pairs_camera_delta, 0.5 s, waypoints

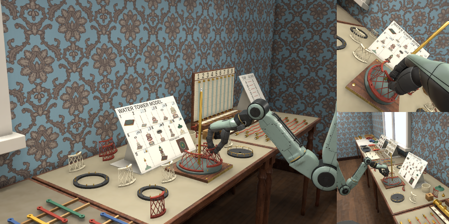R 195 158 1494, -18 91 38, -79 -36 49, 0, tips 19 50 148, 30 64 150, 7 63 149, -14 52 68. Base. Camera 1348, 1 -98 -22

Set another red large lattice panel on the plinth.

position x=-4 y=+6 z=+6 rotation rx=+0.3 ry=+0.2 rz=+0.0 thumb thumb_x=+2 thumb_y=+15 thumb_z=-5 index index_x=-1 index_y=-7 index_z=-3 middle middle_x=+0 middle_y=-8 middle_z=-4 ring ring_x=+0 ring_y=+0 ring_z=+0 | base forward=+0 left=+0 turn_left=+0.0
